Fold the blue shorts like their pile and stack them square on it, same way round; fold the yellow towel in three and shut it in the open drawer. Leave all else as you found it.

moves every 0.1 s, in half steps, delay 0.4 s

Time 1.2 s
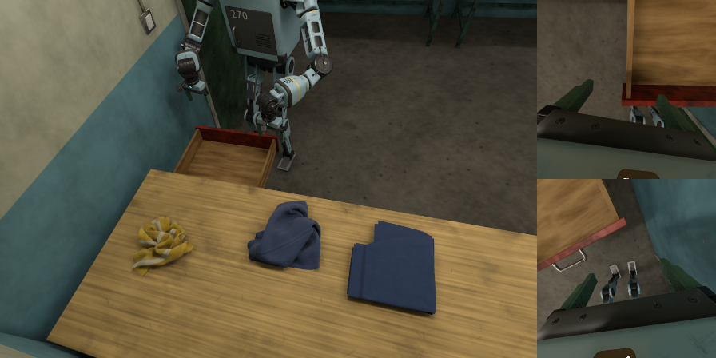C553 R385757567499600500411499546110e372722640 L479771508501600500411500546110e538711556

hold
L503476501496494500500
L510440502487484502500
L515416503482480505500
L516410505482478505500
L513412504483478502500
L513412503483478502500
L514412502484478504500
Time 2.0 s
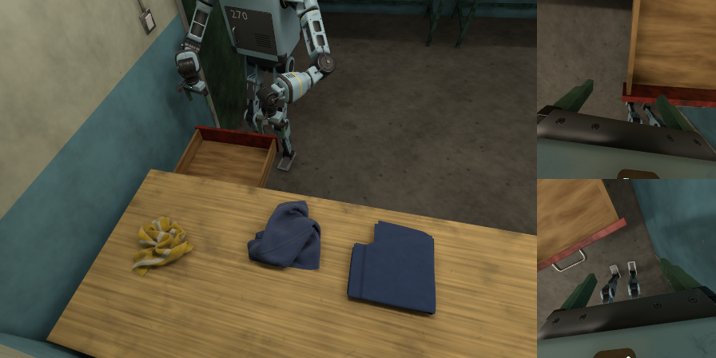C553 R385757567499600500411499546110e372722640 L480762508500600494408502539110e541710557

L515410503482478505500
L515412503481478503500e521462485
L515410503483478502500e527440473
L515410503483478502500e528426472
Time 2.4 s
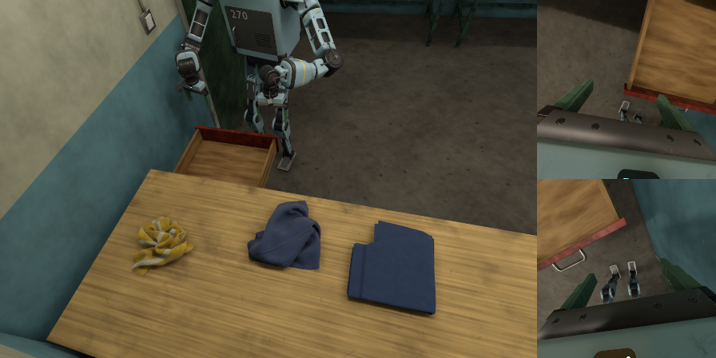C553 R385757567500600500411499546110e372722640 L483742509499598480403504522110e549706556

L513412504484478504500e525424474
L515410503482478505500e520422478
L516414505483480502500e515426481
L513434503487484502500e510444488
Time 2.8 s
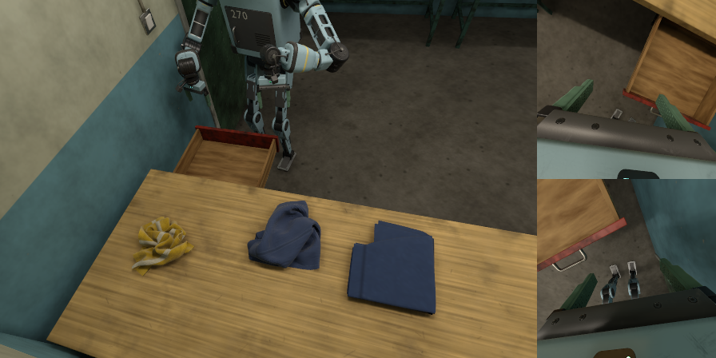C553 R385757567500600500411499546110e372722640 L486722510502594466400504505110e553697553

L505472502e504476495
hold
hold
hold
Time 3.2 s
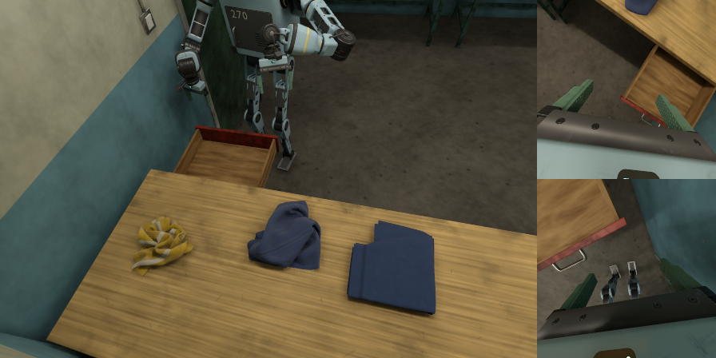C553 R385757567499600500411499546110e372722640 L490702511506589454401500489110e558680548

hold
B501503501
B501506501
B501508502
B502511503
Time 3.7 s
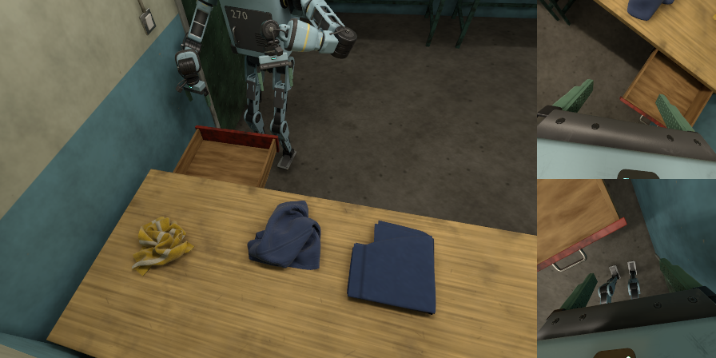C553 R385757567499600500411499546110e372722640 L490701511506588454401500487110e558677547

B503514504
B503516504
B503518504
B504521505
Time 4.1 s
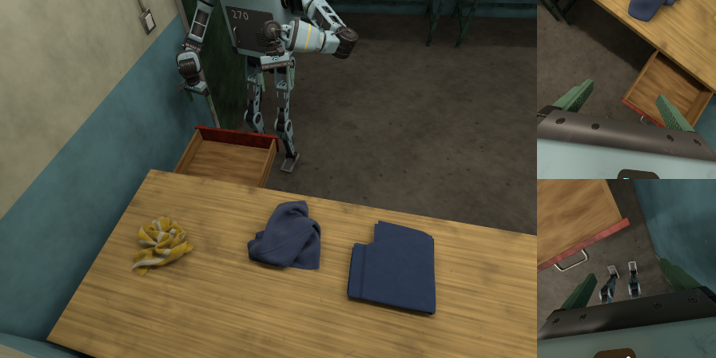C553 R388757565499600500411499545110e375722638 L493701509507588454401500486110e562677546

B505523506
B505525506
B505528507
B505530508
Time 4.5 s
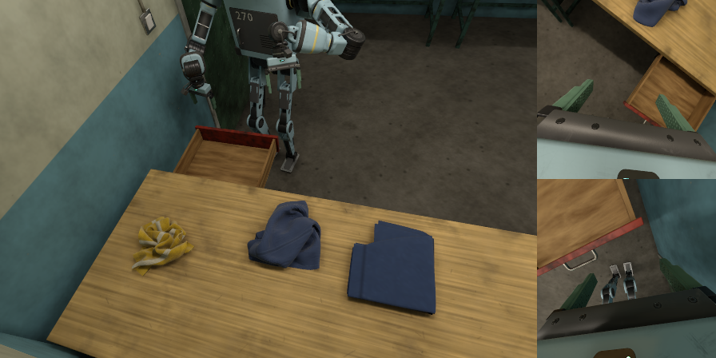C553 R394757560500600500410499544110e380722633 L499701506507588454401500485110e567677543

B506531508
B506532508
B506534508
B507536509
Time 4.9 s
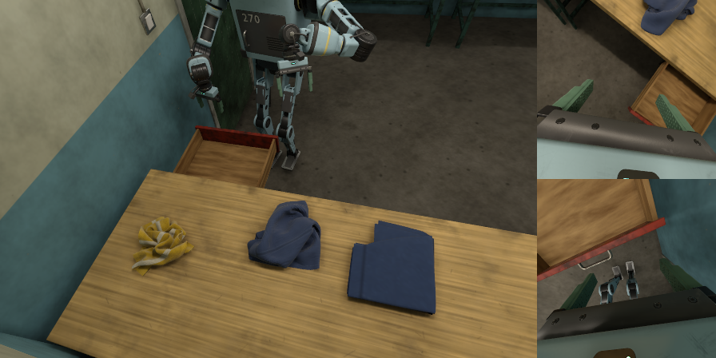C553 R404757552500600500410499543110e389722624 L511701499508588454401500484110e578677538

B507537509
B507537509
B507538510
B507539510
